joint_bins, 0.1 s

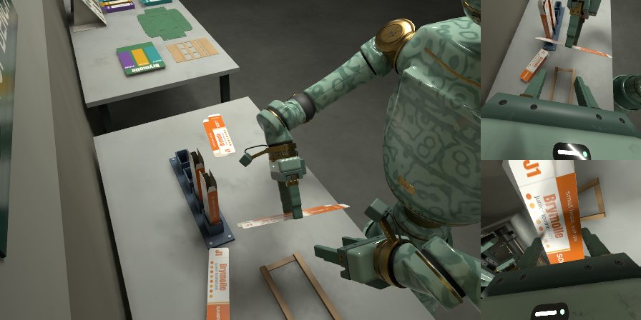R joints 54 18 -39 99 99 -101 -82, 510 -5 207, 12 67 -74, -17 -72 -68, 77. L joints 84 55 -71 101 133 -70 -38, 518 154 285, 15 -74 -66, -98 -1 -21, 55. Torso joints 334. Base. Camera 813 419 847, -28 -67 -68, -91 41 -2

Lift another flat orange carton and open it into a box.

128 128 128 127 128 128 128 174 128 128 128 128 128 128 128 127 128 128 128 128
